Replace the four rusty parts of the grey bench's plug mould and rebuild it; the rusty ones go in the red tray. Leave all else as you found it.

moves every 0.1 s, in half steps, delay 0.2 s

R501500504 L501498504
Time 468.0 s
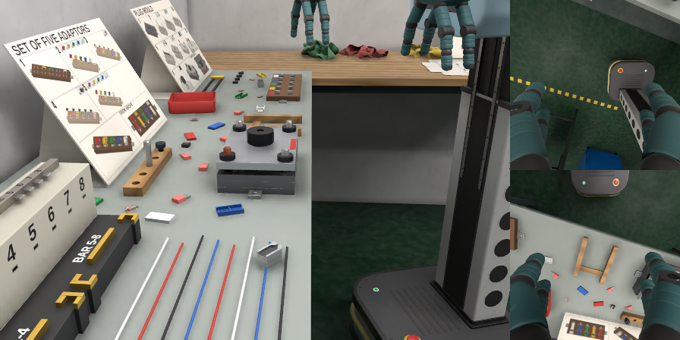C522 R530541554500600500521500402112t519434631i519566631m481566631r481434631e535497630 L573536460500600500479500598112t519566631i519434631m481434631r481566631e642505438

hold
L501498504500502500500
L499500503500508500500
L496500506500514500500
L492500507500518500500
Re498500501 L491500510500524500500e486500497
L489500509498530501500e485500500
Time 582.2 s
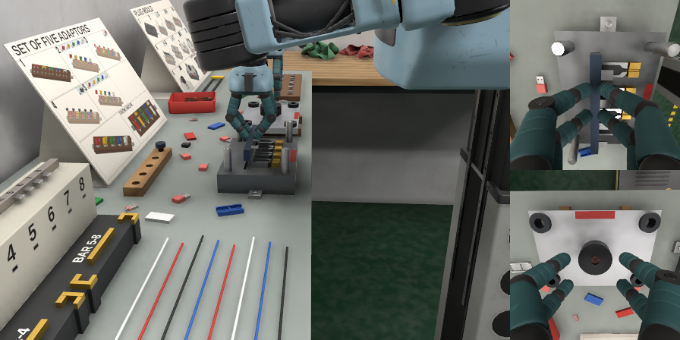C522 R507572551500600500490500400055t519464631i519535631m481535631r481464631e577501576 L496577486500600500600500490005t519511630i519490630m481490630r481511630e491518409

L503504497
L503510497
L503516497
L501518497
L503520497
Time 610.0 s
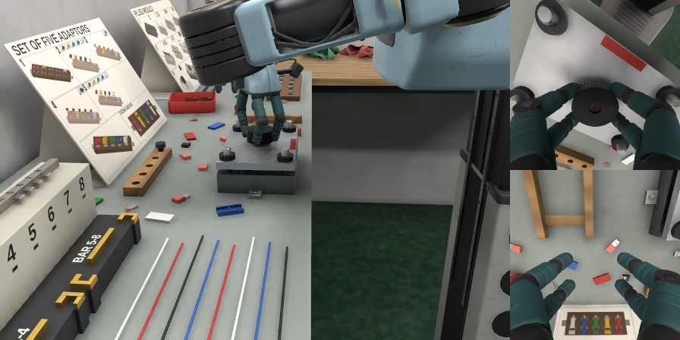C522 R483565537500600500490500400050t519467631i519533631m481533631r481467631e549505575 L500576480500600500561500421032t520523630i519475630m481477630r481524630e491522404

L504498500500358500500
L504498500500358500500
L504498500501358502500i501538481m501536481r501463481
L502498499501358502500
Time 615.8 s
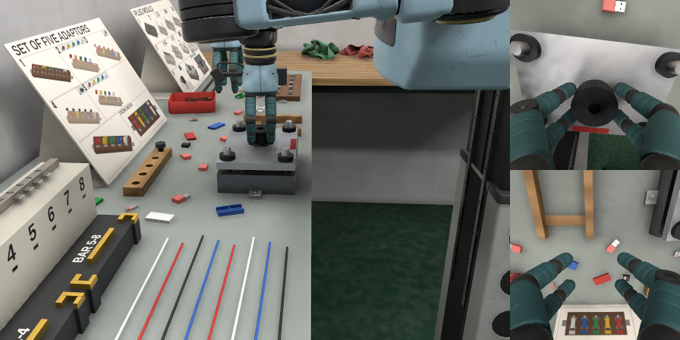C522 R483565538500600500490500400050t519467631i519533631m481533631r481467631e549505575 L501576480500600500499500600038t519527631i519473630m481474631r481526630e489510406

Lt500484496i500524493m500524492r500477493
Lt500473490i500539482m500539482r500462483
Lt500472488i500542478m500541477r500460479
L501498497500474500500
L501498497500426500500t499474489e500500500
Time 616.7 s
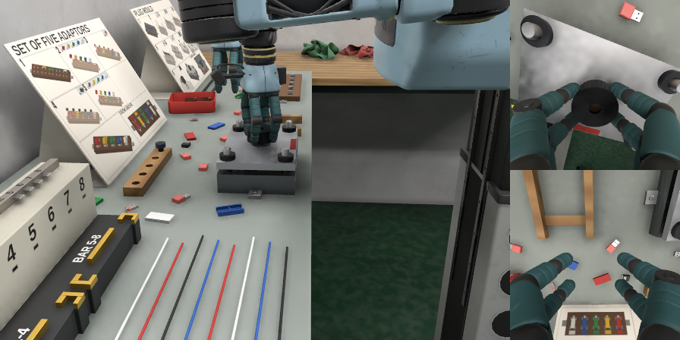C522 R483565538500600500490500400050t519467631i519533631m481533631r481467631e549505575 L501576481500600499457500591032t520524630i519476630m481477630r481523630e489511406

L501498497501346502500e501510497
L501498497501346502500
L503498497501348502500
L503498497501348502500
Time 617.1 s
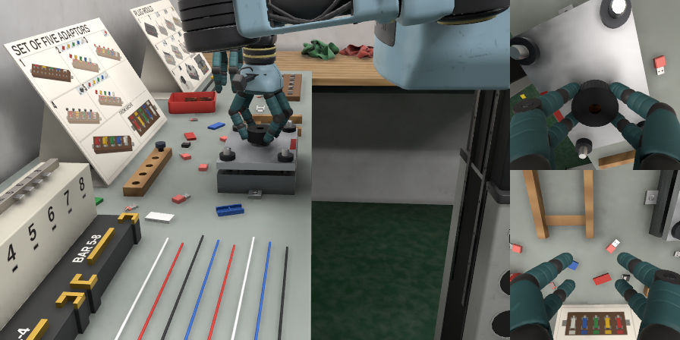C522 R483565538500600500490500400050t519467631i519533631m481533631r481467631e549505575 L500576481500600500403500525032t520524630i519476630m481477630r481523630e489513405

L503498497501348502500e503514501
L503498497500348500500
L503498497500348500500
L503498497500346500500
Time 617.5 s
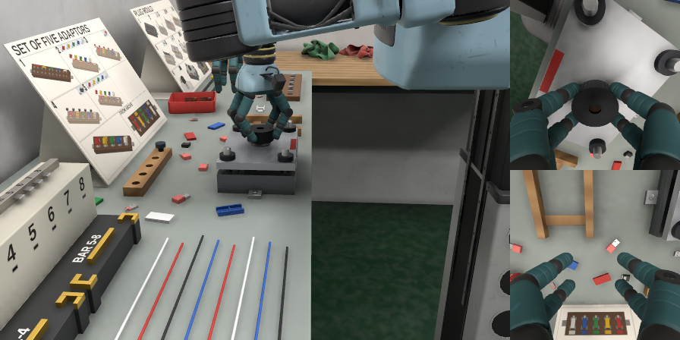C522 R483565538500600500490500400050t519467631i519533631m481533631r481467631e549505575 L500576481500600500420500440032t520524630i519476630m481477630r481523630e489516405

L503498497501346502500
L504498499501346502500e505518502
L504498499501348502500
L504498499500348500500
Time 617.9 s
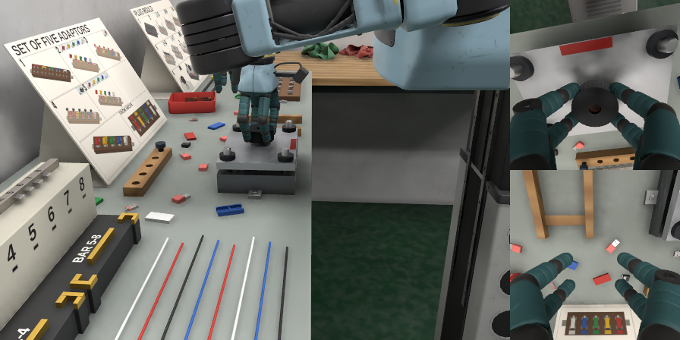C522 R483565538500600500490500400050t519467631i519533631m481533631r481467631e549505575 L500575480500600500496500400032t520524630i519476630m481477630r481523630e490519404

L504498499500348500500
L504498499500348500500e508522503
L504498499500348500500
L504498499500348500500
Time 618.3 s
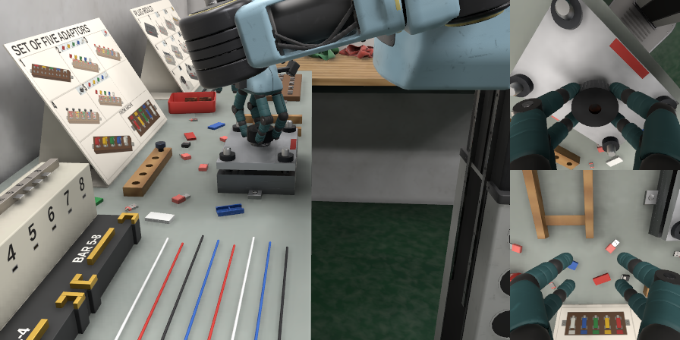C522 R483565537500600500490500400050t519467631i519533631m481533631r481467631e549505575 L500575480500600500575500434032t520524630i519476630m481477630r481523630e491523404

L504498499500346500500
L504498499500346500500e510526504
L502498499501348502500
L502500499501348502500t499475490i501540478m501539478r501462479
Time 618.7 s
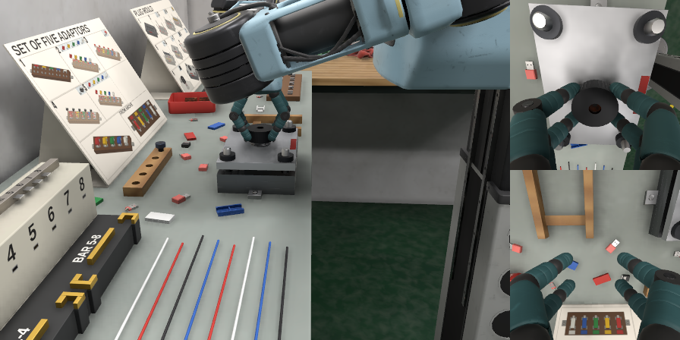C522 R483565538500600500490500400050t519467631i519533631m481533631r481467631e549505575 L500575480500600500599500516032t520524630i519476630m481477630r481523630e493528405

L502500499501374502500t499487496i500522492m500522492r500479492
L502500499500420500500t500499500i500499500m500501500r500499500
Lt500502500i500498500m500498500r500502500
Lt500504500i500496500m500496500r500504500
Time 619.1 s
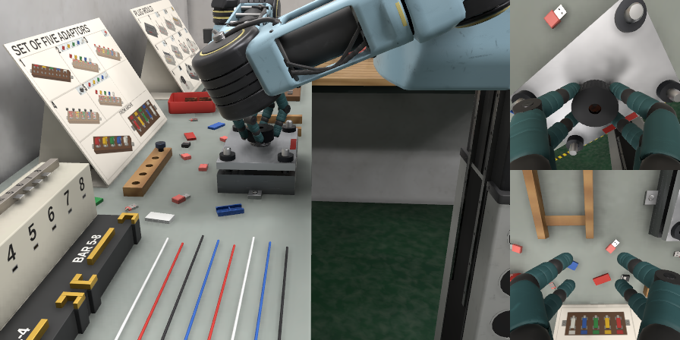C522 R483564538500600500490500400050t519467631i519533631m481533631r481467631e549505575 L501575480500600500556500583033t520524630i519475630m481476630r481524630e495533405

Lt500506500i500495500m500494500r500506500
Lt499507501i500495500m500494500r500507501
Lt499504501m500495500r500505501
hold
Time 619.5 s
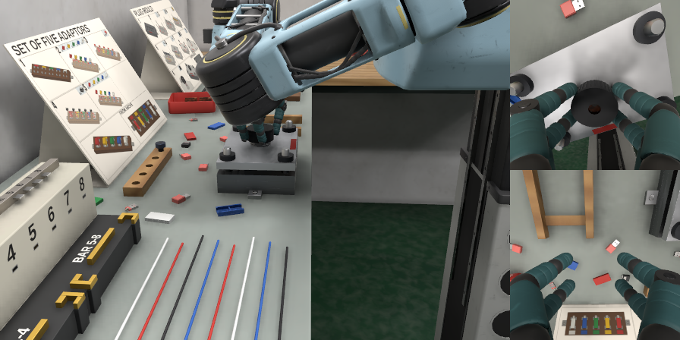C522 R483565538500600500490500400050t519467631i519533631m481533631r481467631e549505575 L501575480500600499548500587043t520529630i519471631m481471631r481528630e495533405

L503498497500526500500m500499500
L501498497500574500500
L501498497500618500500e486470497
L501498497500642500500
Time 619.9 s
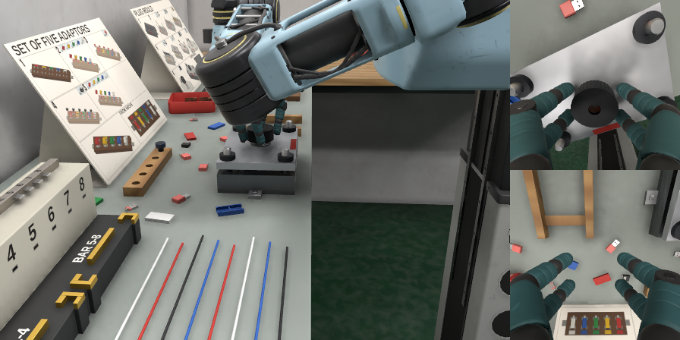C522 R483565538500600500490500400050t519467631i519533631m481533631r481467631e549505575 L501575480500600499555500584048t519532631i519468631m481468631r481532631e495532405

L501498497500650500500
L501498497499652498500
L501500497499652498500e487466501
L502498499499652498500
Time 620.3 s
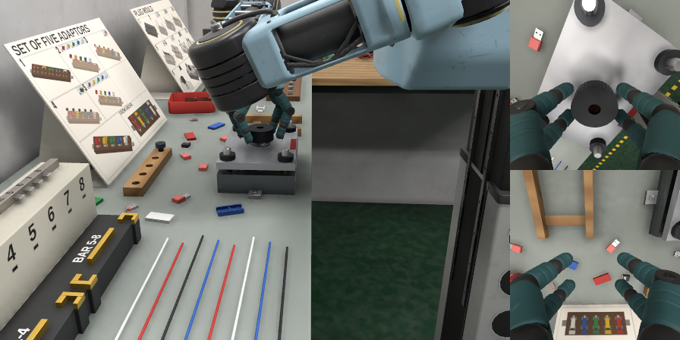C522 R483565538500600500490500400050t519467631i519533631m481533631r481467631e549505575 L501575480499600500598501519048t519532631i519468631m481468631r481532631e493527405

L501500497499652498500
L501498497499652498500
L501500497499654498500
L502498499501654497500
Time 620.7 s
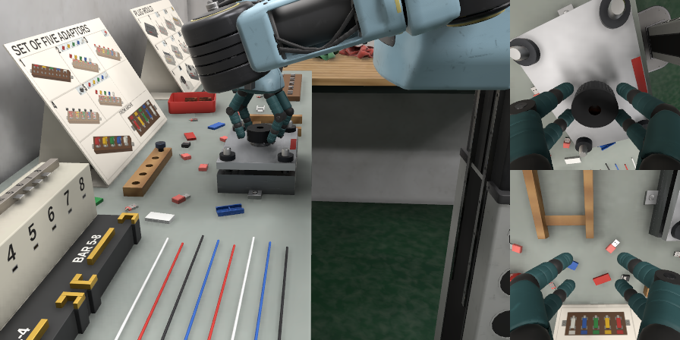C522 R483565538500600500490500400050t519467631i519533631m481533631r481467631e549505575 L501575480500600499577500436048t519532631i519468631m481468631r481532631e491522405

L504500499499654498500e494474500
L501498497500652500500
L501498497500652500500
L501498497500652500500
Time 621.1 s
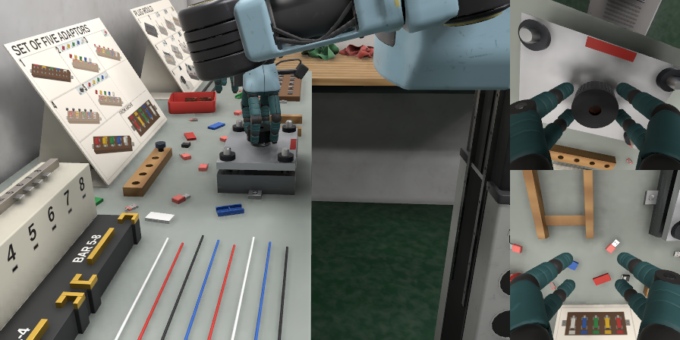C522 R483565538500600500490500400050t519467631i519533631m481533631r481467631e549505575 L501575480500600500498500400048t519532631i519468631m481468631r481532631e490518405

L501498497499652498500
L501498497499652498500
L502500499500652500500e497480503
L504500499500654500500
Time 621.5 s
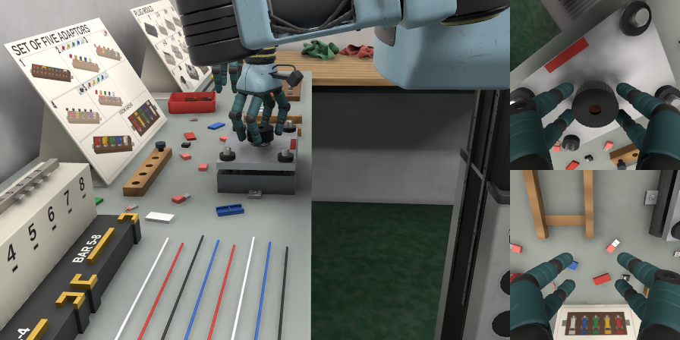C522 R483565538500600500490500400050t519467631i519533631m481533631r481467631e549505575 L500575480500600500421500438048t519532631i519468631m481468631r481532631e489515405

L504498499500654500500
L501498497500654500500
L501498497500652500500
L501500497500652500500
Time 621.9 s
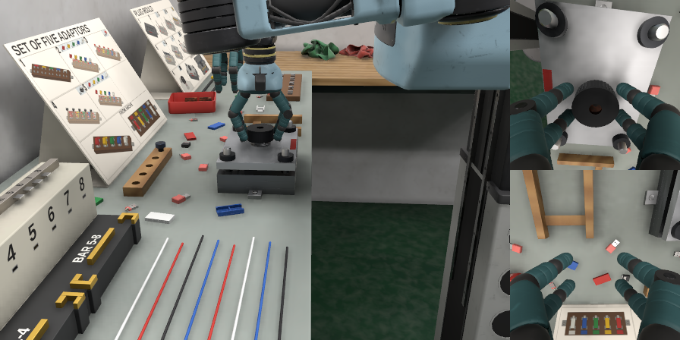C522 R483565538500600500490500400050t519467631i519533631m481533631r481467631e549505575 L501575481500600500403500523048t519532631i519468631m481468631r481532631e489512405

L501500497500652500500e499486503
L501500497500652500500
L501498497500626500500
L503498497500580500500
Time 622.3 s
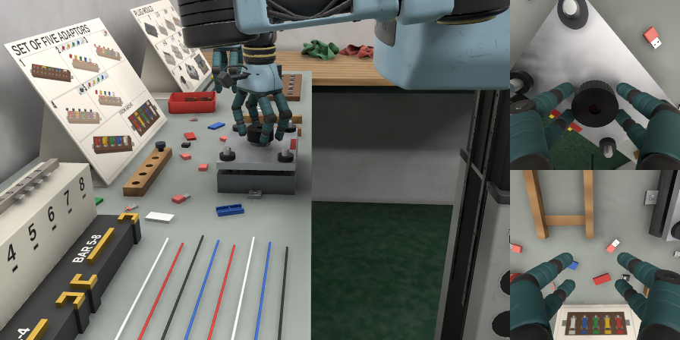C522 R483564538500600500490500400050t519467631i519533631m481533631r481467631e549505575 L500575481500600500456500590048t519532631i519468631m481468631r481532631e489510406

hold
hold
hold
hold
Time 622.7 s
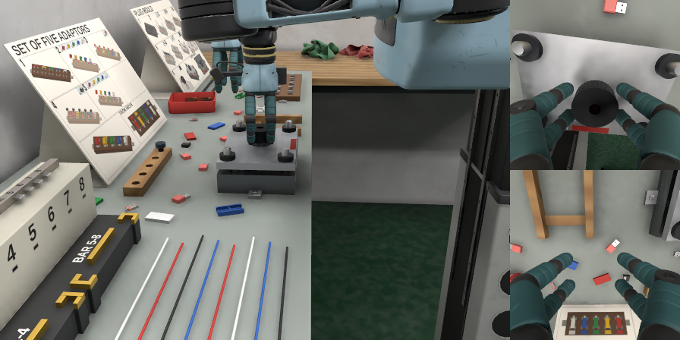C522 R483565538500600500490500400050t519467631i519533631m481533631r481467631e549505575 L501575480500600500500500600048t519532631i519468631m481468631r481532631e489510406

hold
hold
hold
L499498498
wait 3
Lr500499500
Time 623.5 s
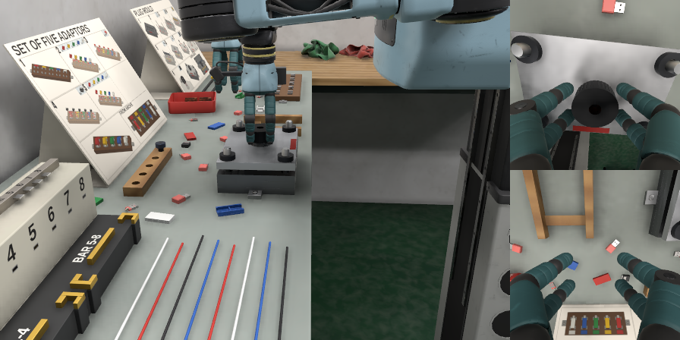C522 R483565538500600500490500400050t519467631i519533631m481533631r481467631e549505575 L500575480500600500500500600048t519532631i519468631m481468631r481532631e489510406

Lt500495499i500508499m500508499r500491498
L504498499t500498500i500502500m500502500r500498500
Lt500493499i500511498m500511498r500489498
Lt500487497i500520495m500520495r500480495
Lt500478493i500532488m500532488r500468487
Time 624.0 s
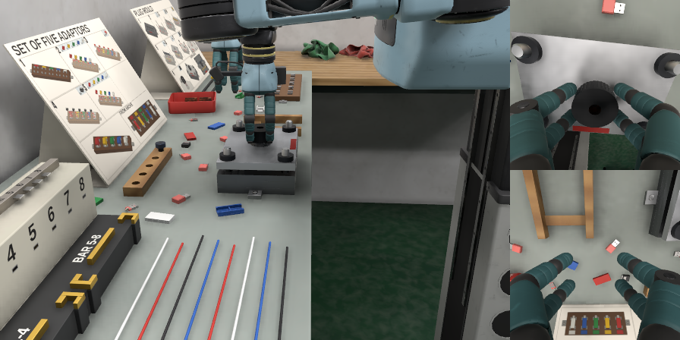C522 R483565538500600500490500400050t519467631i519533631m481533631r481467631e549505575 L500575480500600500500500600041t519529630i519472630m481472630r481528630e489510406

Lt500473489i500540480m500540480r500460479
hold
L502498499500492500500
L502498499500450500500t499476490r500461479
L501498497501404502500e500502500
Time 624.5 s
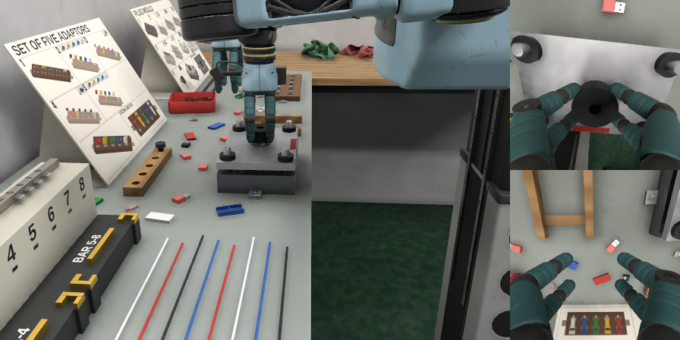C522 R483565538500600500490500400050t519467631i519533631m481533631r481467631e549505575 L500575480500600500500500600031t520524629i519476630m481476630r481524630e489510406

L503498497501368502500m500539479
L501498497501354502500
L501498497501350502500
L501498497501348502500e501512497
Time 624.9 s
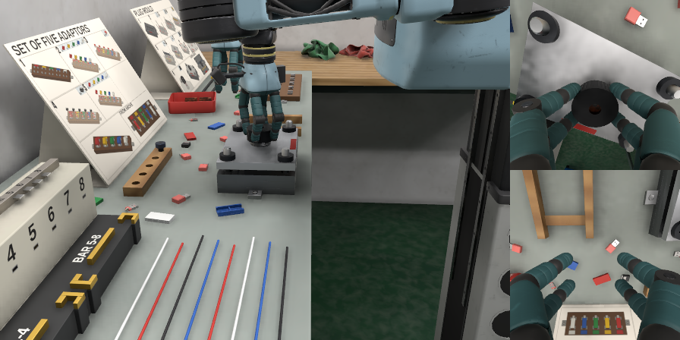C522 R483565538500600500490500400050t519467631i519533631m481533631r481467631e549505575 L500575480500600500449500586031t520524629i519476630m481476630r481524630e489511405

L501498497501348502500
L501498497501348502500
L501498497500350500500e502512499
L501498497501350502500
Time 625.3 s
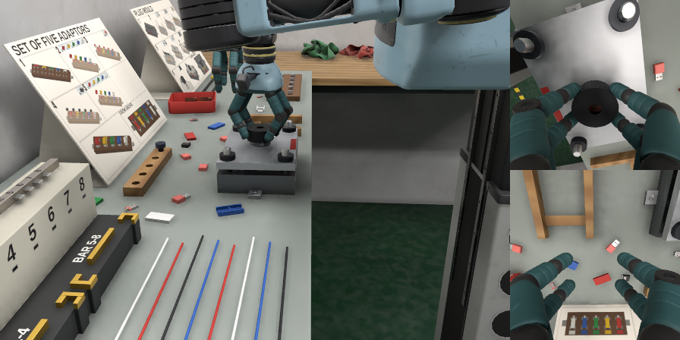C522 R483565538500600500490500400050t519467631i519533631m481533631r481467631e549505575 L500575480500600500401500516031t520524629i519476630m481476630r481524630e489513405

L503498497501348502500
L504498499501348502500
L504498499500348500500e503514503
L502498499500358500500
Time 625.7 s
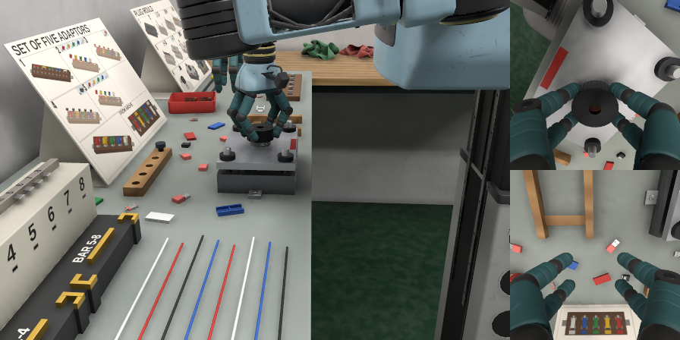C522 R483565538500600500490500400050t519467631i519533631m481533631r481467631e549505575 L500575480500600500425500434031t520523629i519476630m481476630r481524630e489516405

L501498497500398500500
hold
L503496497500480500500
L503492497
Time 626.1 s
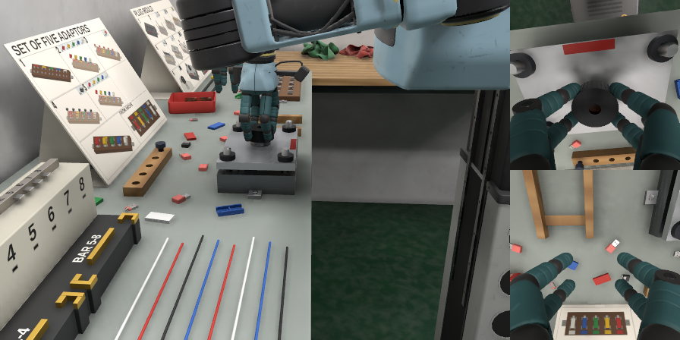C522 R483565538500600500490500400050t519467631i519533631m481533631r481467631e549505575 L500575480500600499489499401031t520523629i519476630m481476630r481524630e490517405

L503488497
L501484497
hold
L502492499
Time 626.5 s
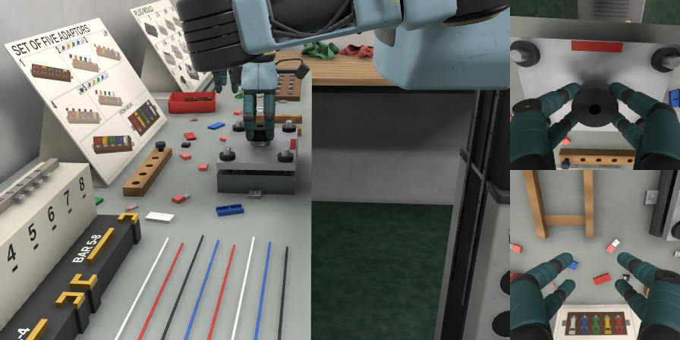C522 R483565538500600500490500400050t519467631i519533631m481533631r481467631e549505575 L501574480500600499494499400031t520523629i519476630m481476630r481524630e490517405

hold
L504496499
hold
hold
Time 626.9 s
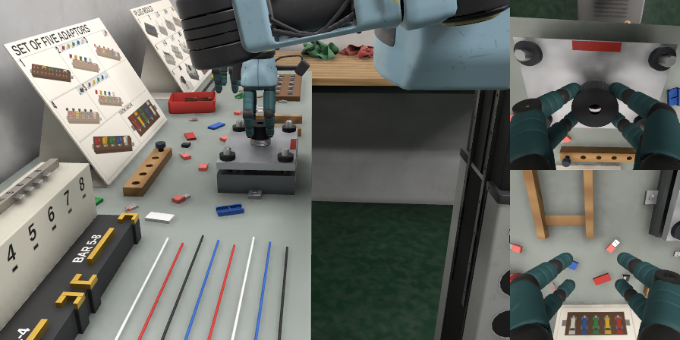C522 R483565538500600500490500400050t519467631i519533631m481533631r481467631e549505575 L501573481500600499494499400031t520523629i519476630m481476630r481524630e490517405

Rt500498500i500501501m500502501r500499501 Lt498477491i501538480m501539479r501461479
Rt500490502i500509503m500510503r500491503 L501498497
Rt500479502i500521503m500521503r500479503 Li501538480m501539479r501461479
Rt500472500i500528500m500528500r500472500 Li501538480m501539479r501461479
Ri500525498m500525498r500475498 Li501538480m501539479r501461479
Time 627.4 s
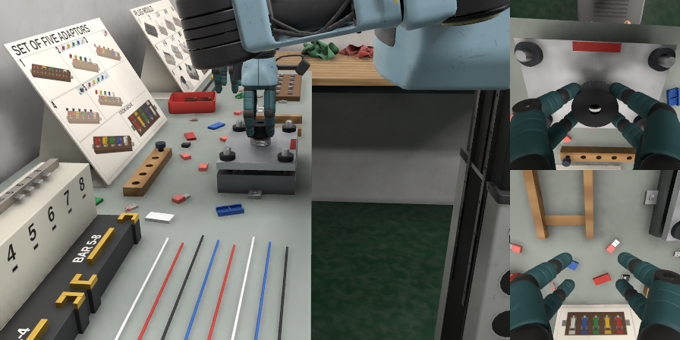C522 R483565538500600500490500400060t519462632i519537632m481538632r481462632e549505575 L501573480500600499494499400031t519524629i519476630m481476630r481524630e490517405

Rt500486497 Li501538480m501539479r501461479
Li501538480m501539479r501461479
Rm500503499 Li501538479m501539479r501461479
Li501538479m501539479r501461479
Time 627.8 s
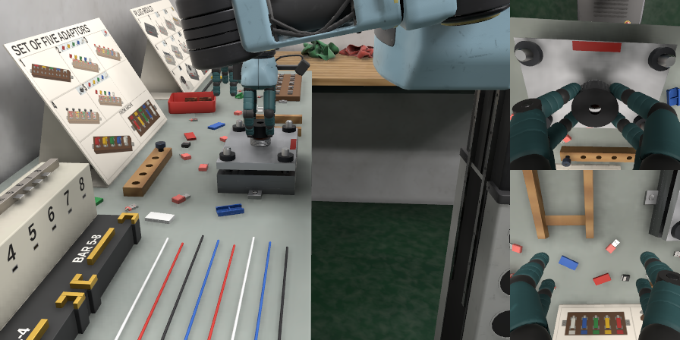C522 R483565538500600500490500400111t519436631i519564632m481564632r481436632e549505575 L501573480500600499494499400031t519524629i519476630m481476630r481524630e490517405

Rt500513501i500489500m500488500r500511500 L501492497i501538479m501539479r501461479
Rm500488500 L501482497i501538479m501539479r501461479
Rt500512500i500489500m500489500r500511500 L502466495i501538479m501539479r501461479
Rt500510499i500490499m500490499r500510499 L501450491501502502500i501538479m501539479r501461479
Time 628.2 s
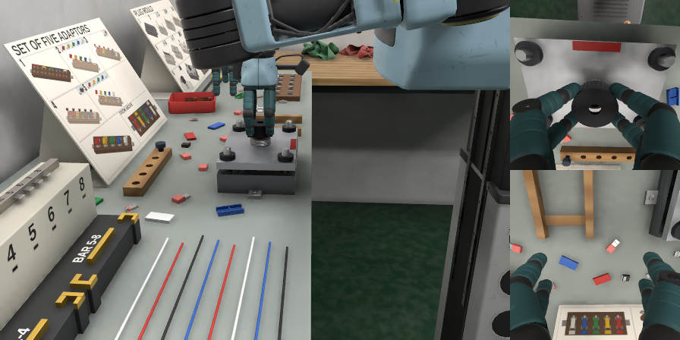C522 R483565538500600500490500400098t519444632i519558632m481558632r481442632e549505575 L501572480500600499494499400031t519524629i519476630m481476630r481524630e489516405

R504498494t500510497i500490499m500489499r500510499 L500448474501506502500i501538479m501539479r501461479
R506498487t500511491i500490497m500489496r500511496 L498458451500512500500i501538479m501539479r501461479
R508498471t500515485i500489490m500488489r500512489 L495476422500518500500i501538480m501539479r501461479
R512498450t500515484i500485485m500483483r500516484 L490488396500524500500i501538480m501539479r501461479
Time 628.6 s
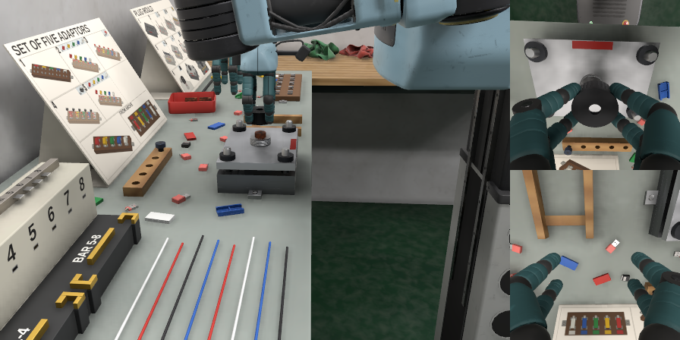C522 R483565537500600500490500401074t519457629i519547631m481546631r481454631e549505575 L500564477500600500491500400031t519524629i519476630m481476630r481524630e488513402

R516498427t500513487i500485483m500485484r500515484 L489496377500530500500i502538480m502539479r502461479
R522498405t500509491i500487486m500488487r500512487 L490498368499532498500i502538480m502539479r502461479e508494370
R527498390t500508495i500491490m500492491r500509491 L489500366497532499500i502538480m502539479r502461479e518490368
R529498380t500502498i500491494m500492495r500508495e436502474 L489500366497532499500i502538480m502539479r502461479e530486365
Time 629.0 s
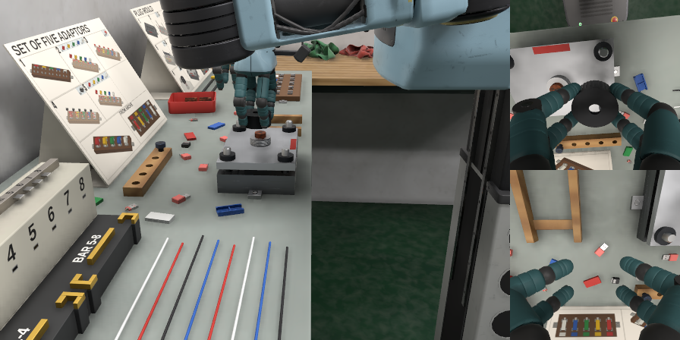C522 R485564527500600500490500400040t519474611i519530615m481529614r481471614e545505574 L498563459500600501475501403031t519524629i519476630m481476630r481524630e488513383

R529498374t500504500i500496498m500498498r500502498 L490500373497530499500i502538480m502539479r502461479
R528496372t500502500i500497499m500497499r500503499 L492498385497528499500i502538480m502539479r502461479
R530496371t500502499i500498499m500498499r500503499 L495498407497522499500i502538480m502539479r502461479
R530498376t500504497i500493496m500492496r500508496 L497500434497516499500i502538480m502539479r502461479
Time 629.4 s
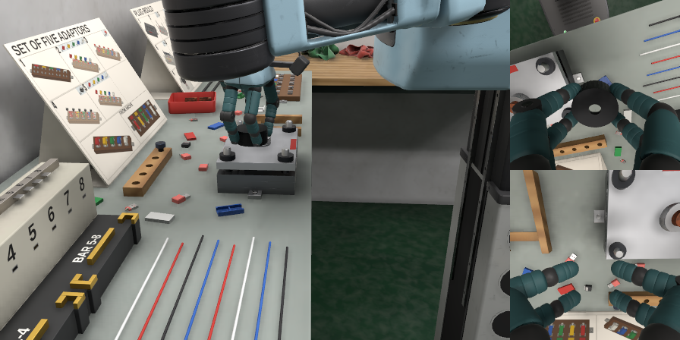C522 R490564506500600500490500401029t519478610i519523610m481523609r481476610e533506569 L496563438500600501459500409031t519524629i519476630m481476630r481524630e494511361

R528502387t500502499i500497499m500497499r500503499 L499500460498510501500i502538480m502539479r502461479
R523510407t500500501i500499501m500499501r500500501 Lt499477492i502538480m502539479r502461479
R517524431m500502502r500498502e451510453 Li502538480m502539479r502461479
R512540454i500501501 Li502538479m502539478r502461478
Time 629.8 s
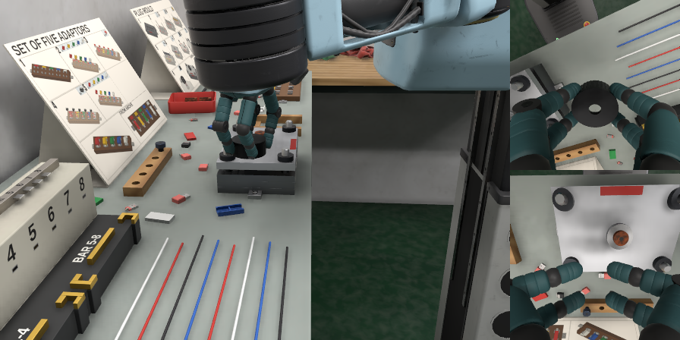C522 R494565487500600500490500400022t519481608i519519608m481519608r481481608e520508559 L496563429500600500452500412031t519524629i519476630m481476630r481524630e499510353

R507546475 Lt499477491i502538479m502539478r502461478
R506540489 Li502538479m502539479r502461479
R506526498 Li502538479m502539479r502461479
R503512501 Li502538479m502539478r502461478
